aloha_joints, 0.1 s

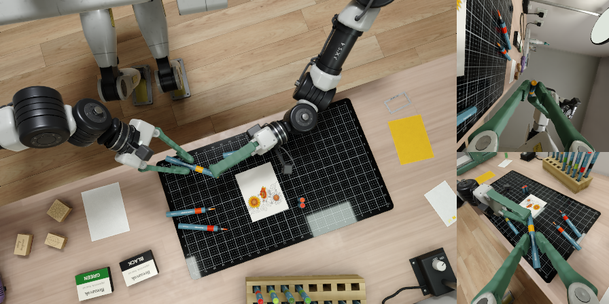R joints 139 6 -80 107 -63 -21 -52, 580 174 128, 37 63 -69, 86 -50 0, 12. L joints -22 114 21 114 42 30 -7, 607 247 113, 37 -93 1, 0 1 100, 12. Torso joints 185. Camera 678 268 899, -14 2 -99, 17 99 0
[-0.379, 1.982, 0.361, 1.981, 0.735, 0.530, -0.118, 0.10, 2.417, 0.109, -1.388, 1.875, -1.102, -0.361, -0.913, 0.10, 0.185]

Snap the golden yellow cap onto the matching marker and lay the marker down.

[-0.383, 1.982, 0.366, 1.965, 0.739, 0.544, -0.108, 0.00, 2.414, 0.109, -1.388, 1.874, -1.097, -0.364, -0.918, 0.00, 0.185]
